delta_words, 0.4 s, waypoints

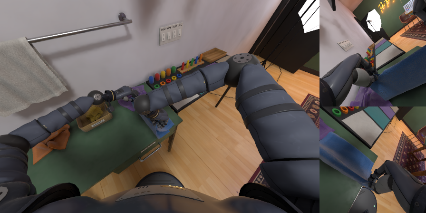R -21 509 285, -19 97 -15, 77 24 60, 0, tips 13 37 124, 21 51 126, 5 52 126, -12 46 119, -28 49 109. L -159 508 460, 38 88 30, -69 48 -54, 0, tips 16 -36 125, 22 -50 126, 4 -50 125, -12 -47 119, -27 -49 109. Base. Head 0 52. Camera 1454, 0 79 62, 100 0 0

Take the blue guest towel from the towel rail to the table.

R left 73 down 85 near 57 tipaway 2 tipright 3t506534483i498478489m500489494l500501500 L left 73 down 86 near 57 tipnear 3 tipleft 3 open 1t504463482i496522489m501510494r500499500l500500500 B500500500 E501500
